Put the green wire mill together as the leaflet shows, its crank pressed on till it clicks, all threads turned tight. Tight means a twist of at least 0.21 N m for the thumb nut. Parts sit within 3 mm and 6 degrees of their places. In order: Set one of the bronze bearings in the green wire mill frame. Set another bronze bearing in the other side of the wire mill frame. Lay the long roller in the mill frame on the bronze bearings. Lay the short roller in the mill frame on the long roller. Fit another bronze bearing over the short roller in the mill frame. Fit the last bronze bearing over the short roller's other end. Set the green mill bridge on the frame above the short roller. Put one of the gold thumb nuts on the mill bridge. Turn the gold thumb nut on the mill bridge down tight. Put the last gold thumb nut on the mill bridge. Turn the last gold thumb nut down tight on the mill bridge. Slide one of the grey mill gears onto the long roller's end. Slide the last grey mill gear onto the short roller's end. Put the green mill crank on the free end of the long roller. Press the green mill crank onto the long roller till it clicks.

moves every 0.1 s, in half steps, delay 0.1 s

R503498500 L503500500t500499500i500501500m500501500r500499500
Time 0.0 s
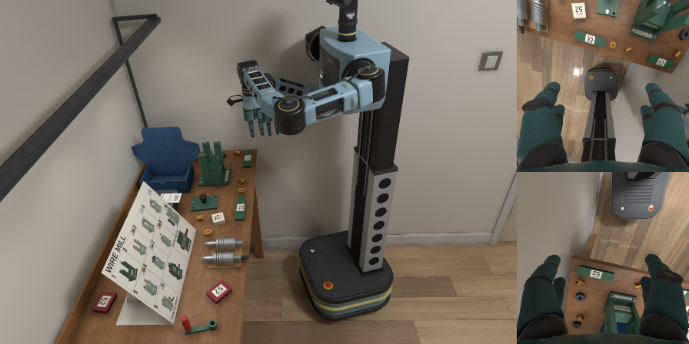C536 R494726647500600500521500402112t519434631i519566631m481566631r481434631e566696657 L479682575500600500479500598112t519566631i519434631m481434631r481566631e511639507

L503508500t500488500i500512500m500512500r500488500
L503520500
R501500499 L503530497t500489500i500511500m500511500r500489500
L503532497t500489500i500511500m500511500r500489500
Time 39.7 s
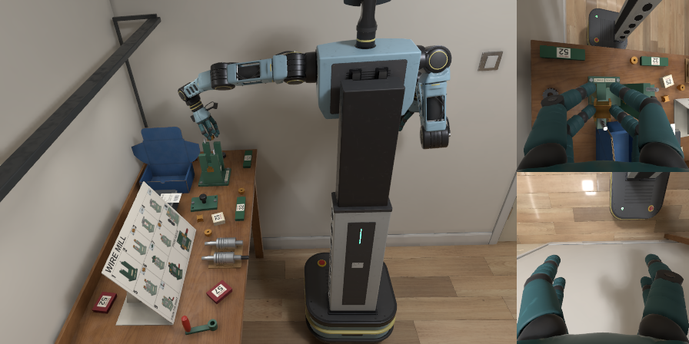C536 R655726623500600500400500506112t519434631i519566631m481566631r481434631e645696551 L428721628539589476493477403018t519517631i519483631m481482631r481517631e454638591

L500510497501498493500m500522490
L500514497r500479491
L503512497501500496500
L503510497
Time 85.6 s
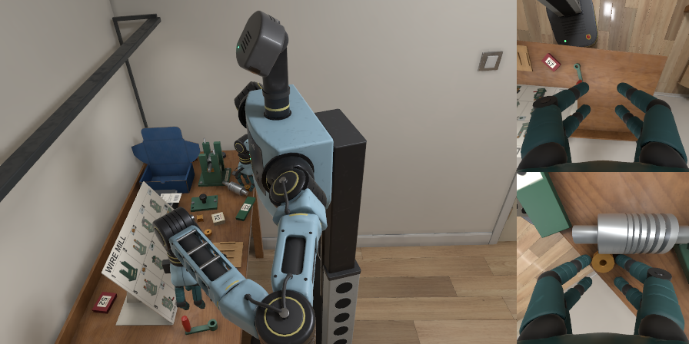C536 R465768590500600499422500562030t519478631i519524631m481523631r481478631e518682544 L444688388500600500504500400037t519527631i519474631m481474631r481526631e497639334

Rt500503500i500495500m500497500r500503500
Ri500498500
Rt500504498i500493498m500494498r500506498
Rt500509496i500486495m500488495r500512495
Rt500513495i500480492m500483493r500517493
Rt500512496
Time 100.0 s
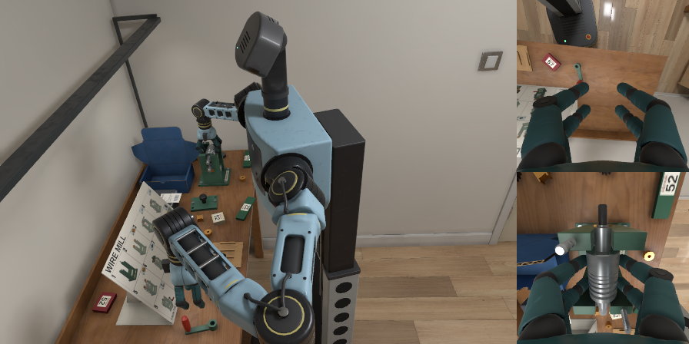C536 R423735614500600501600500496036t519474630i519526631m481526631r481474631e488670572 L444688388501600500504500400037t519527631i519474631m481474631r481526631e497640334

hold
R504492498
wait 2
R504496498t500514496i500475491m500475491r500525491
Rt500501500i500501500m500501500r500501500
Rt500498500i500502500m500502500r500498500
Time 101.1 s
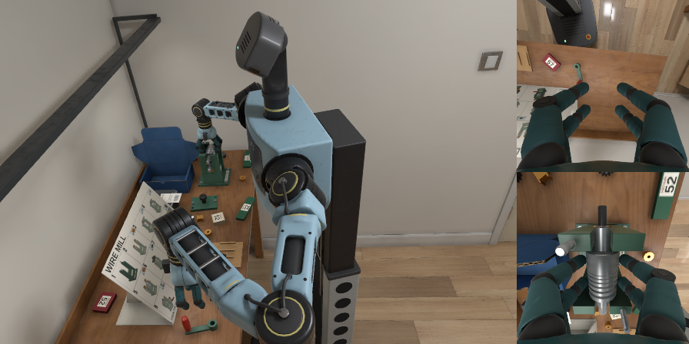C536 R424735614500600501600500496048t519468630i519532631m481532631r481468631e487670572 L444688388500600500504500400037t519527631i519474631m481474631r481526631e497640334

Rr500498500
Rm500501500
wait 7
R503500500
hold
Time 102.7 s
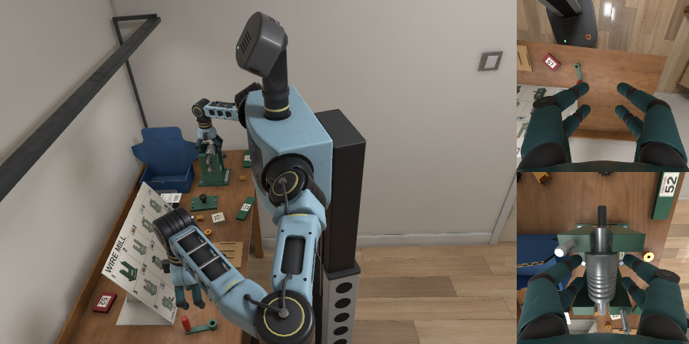C536 R424735614500600501600500496055t519464631i519535631m481535631r481464631e487670572 L444688388500600500504500400037t519527631i519474631m481474631r481526631e497640334

R501402490500492500500t500505500i500495500m500495500r500505500
R500404467500472500500
R497418444500448500500t500505500i500495500m500495500r500505500
R493438418499428499500t500505500i500495500m500495500r500505500e526486504
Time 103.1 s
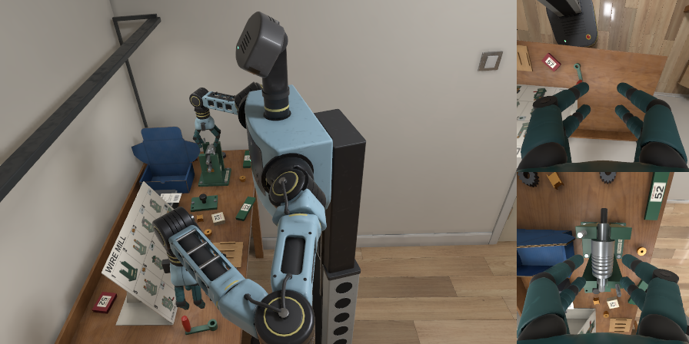C536 R423720613500600501600500501049t519468631i519533631m481533631r481467631e490667574 L444688388501600500504500400037t519527631i519474631m481474631r481526631e497640334

R492452407499416499500t500505500i500495500m500495500r500505500e524484506
R491462398499408499500t500503499r500505499
R491470396499406499500t500513497i500480495m500480495r500520495
R490478394499406499500t500505499i500493499m500493499r500508499
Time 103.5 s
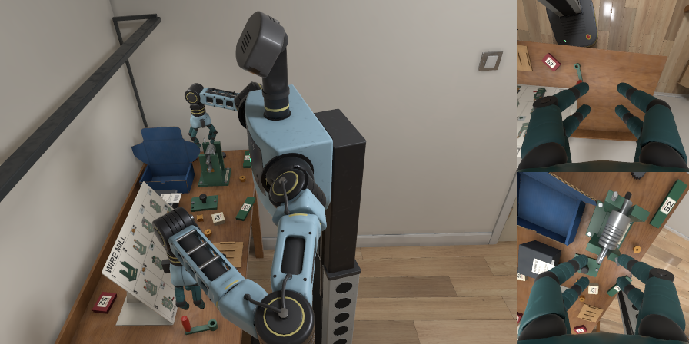C536 R422711599500600502590500544038t519473631i519528631m481528631r481472631e494665574 L444689388501600500504500400037t519527631i519474631m481474631r481526631e497640334

R488486393499406499500t500499501i500502501m500501501r500498501
R490494392499406499500m500508502r500492502e499484510
R490498392497406500500e495480512
R491502393496406499500i500503500
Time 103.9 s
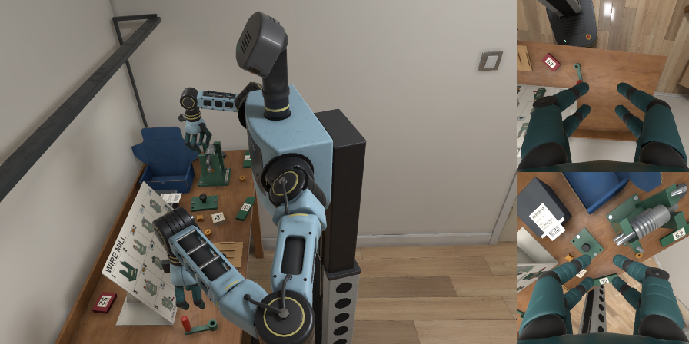C536 R419708581500600502554498584031t519476631i519523631m481523631r481477631e496663575 L444689388501600500504500400037t519527631i519474631m481474631r481526631e497640334

R491510396496406499500
R493528408499406499500m500501500
R494548420499406499500
R495568437497406500500e475478513
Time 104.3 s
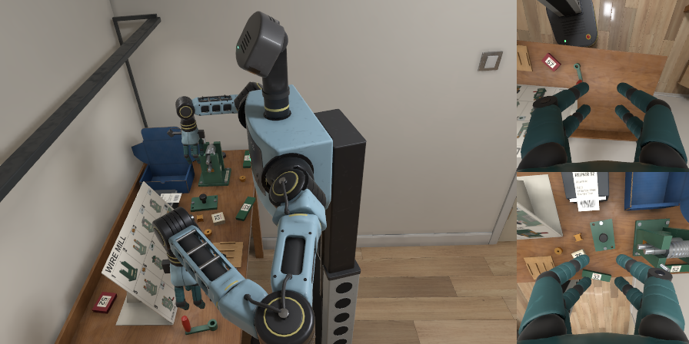C536 R418710564500600501503499600035t519474631i519526631m481525631r481475631e493660578 L444688388500600500504500400037t519527631i519474631m481474631r481526631e497640334

R497584446497406500500
R499594453497406500500
R497598455499406501500
R496598453497404500500
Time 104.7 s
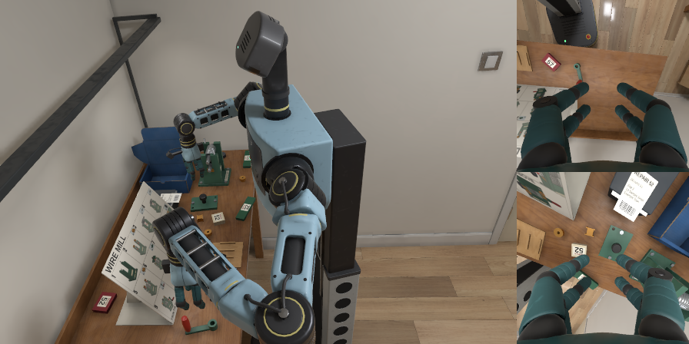C536 R417723554500600501451499587035t519474631i519526631m481526631r481475631e488656580 L444688388500600500504500400037t519527631i519474631m481474631r481526631e497639334

R497598455499404501500
R498598458499406501500
R498598458499406501500
R498598458497406500500
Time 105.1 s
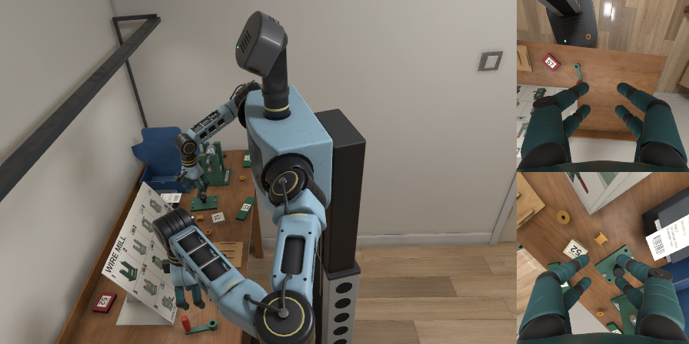C536 R416739547500600501413500549035t519474631i519526631m481526631r481475631e478655580 L444689388500600500504500400037t519527631i519474631m481474631r481526631e497639334

R498594458499410501500
R498580463499424501500
R498560469499440501500
R499536480499464501500
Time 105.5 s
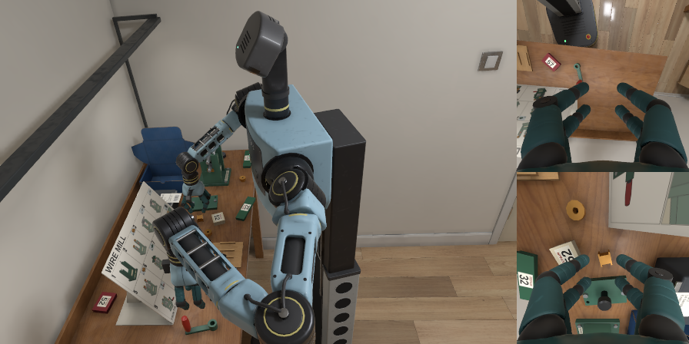C536 R415755540500600500400500500035t519474631i519526631m481526631r481475631e474665574 L444688388500600500504500400037t519527631i519474631m481474631r481526631e497639334

hold
hold
hold
R503498500500500500500
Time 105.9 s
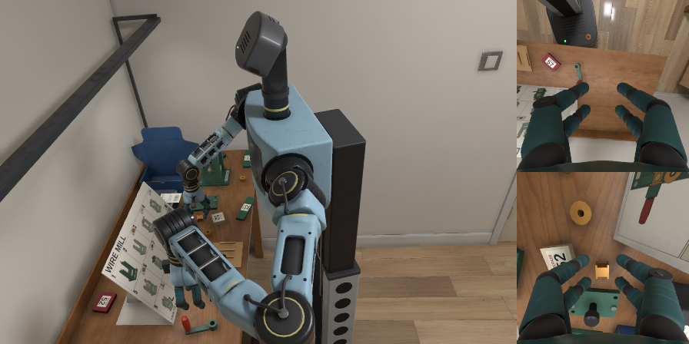C536 R415760538500600500401500484035t519474631i519526631m481526631r481475631e473669572 L444688388500600500504500400037t519527631i519474631m481474631r481526631e497639334

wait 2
R503512503
R503526505
R503536505
R503536503
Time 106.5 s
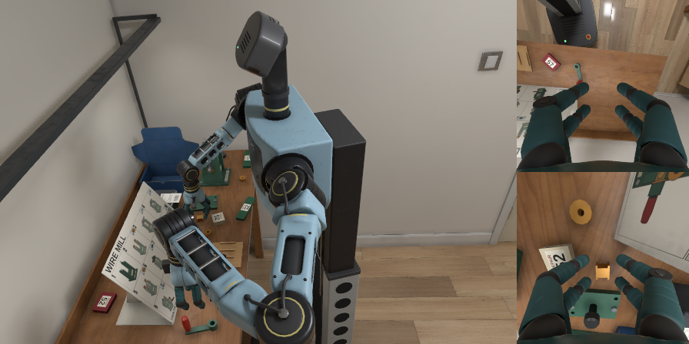C536 R415761538500600500401500484035t519474631i519526631m481526631r481475631e473669571 L444689388500600500504500400037t519527631i519474631m481474631r481526631e497639334

R503532503
R503528500
R501518501
hold
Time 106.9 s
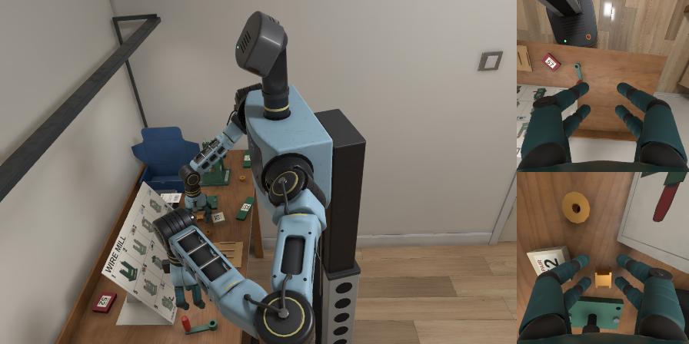C536 R415768539500600500401500484035t519474631i519526631m481526631r481475631e473673568 L444688388500600500504500400037t519527631i519474631m481474631r481526631e497639334

hold
Rt500506500i500495500m500495500r500505500
hold
Rt500506500
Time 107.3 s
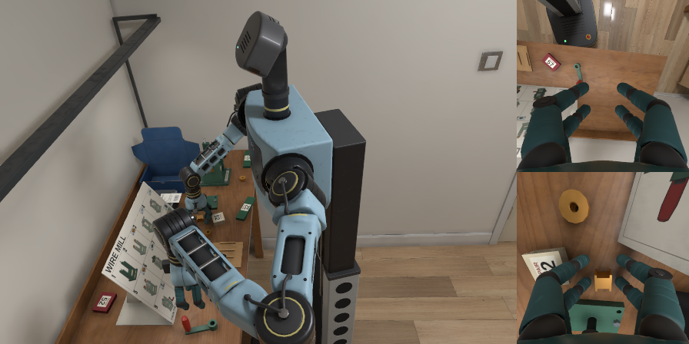C536 R415769539500600500401500484031t519477631i519524631m481524631r481476631e473673568 L444688388500600500504500400037t519527631i519474631m481474631r481526631e497639334

Rt500505500i500495500m500495500r500505500
Ri500495500m500495500r500504500
R503500500t500504499i500496499m500496499r500504499
Rt500511495i500485494m500484494r500516494
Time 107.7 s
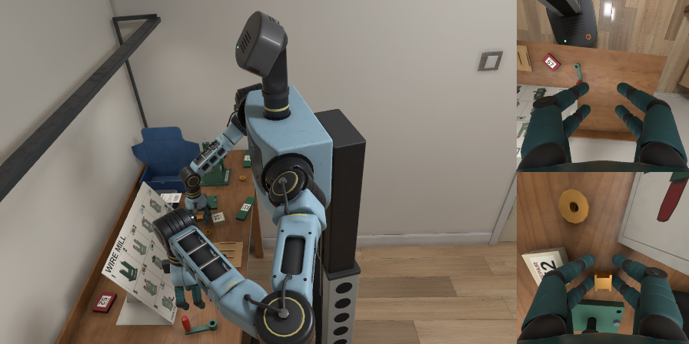C536 R415769539500600500401500484021t519482631i519519631m481520631r481481631e473673568 L444688388500600500504500400037t519527631i519474631m481474631r481526631e497639334

Rt500500499i500499500m500497500r500502500
Rt500497501r500502500
Rr500502501
Rm500496500
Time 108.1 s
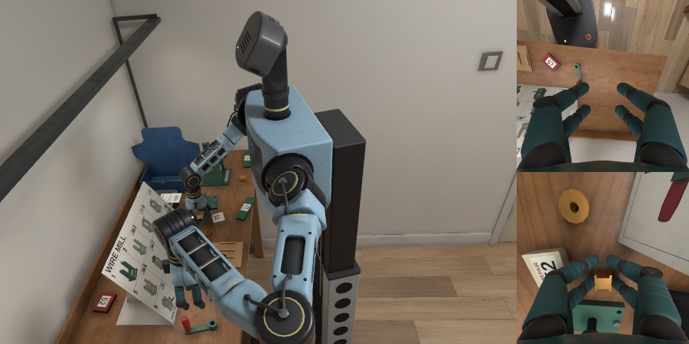C536 R415769538500600500401500484012t519486630i519514629m481519631r481481631e473673568 L444688388500600500504500400037t519527631i519474631m481474631r481526631e497639334

Rr500504500
hold
R501490501m500495499
R501470501r500505499
R502448504501506501500m500495498r500505498
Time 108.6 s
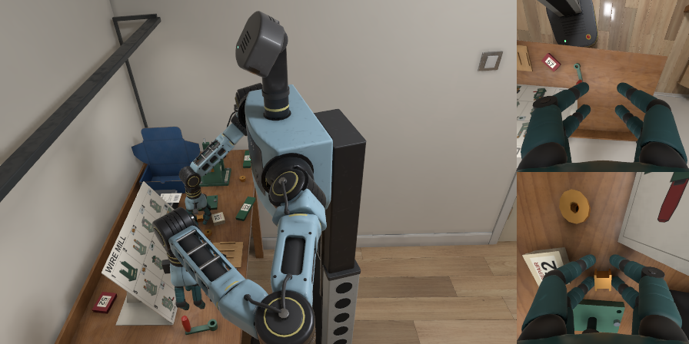C536 R415768538500600500401500484017t519483631i519517631m481519632r481481632e473673568 L444689388500600500504500400037t519527631i519474631m481474631r481526631e497639334

R502430510503516503500m500495498r500506498
R504412522503532505500m500494498
R505394537505552507500r500506498
R506380548505568510500r500507498
